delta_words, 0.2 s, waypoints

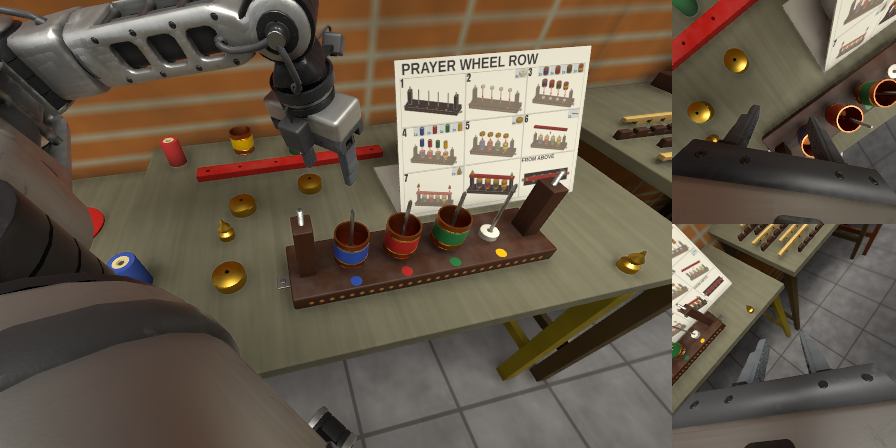R 497 153 3, 35 71 61, 87 0 -50, 43. L -10 258 363, 18 95 24, 80 0 -59, 66. Base. Head 38 47. Camera 1170, 0 73 69, 100 0 0

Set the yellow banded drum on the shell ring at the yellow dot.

R right 0 L left 50 down 7 away 90 tipaway 3 ccw 6 tipright 2 open 3 B500500500
